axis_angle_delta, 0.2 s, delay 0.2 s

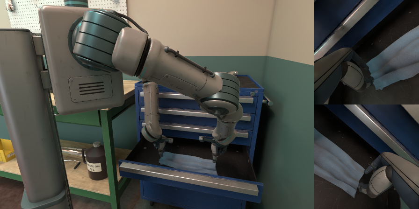R 587 -24 77, 0 5 -100, 67 74 4, 13, tips 15 25 122, 15 70 123, 6 36 87, -8 31 78, -18 33 71. L 402 170 54, 6 6 -100, -69 -72 -9, 7, tips 15 -29 122, 15 -66 123, 6 -36 87, -8 -31 77, -18 -32 68. Camera -15 -597 606, 43 85 -30, 89 -46 -2

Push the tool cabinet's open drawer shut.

right position: 0.0 0.0 0.0; gripper: 1.4; thumb: 0.0 -0.1 0.0; index: 0.0 0.0 -0.1; middle: 0.0 0.0 -0.1; ring: 0.0 0.0 0.0; little: 0.0 0.0 0.1
left position: 0.3 0.3 0.6; rotation: 0.25 0.96 -0.10 0.1; gripper: 0.9; thumb: 0.0 0.0 0.0; index: 0.0 -0.1 0.0; middle: 0.0 0.0 0.0; ring: 0.0 0.0 0.1; little: 0.0 -0.1 0.3
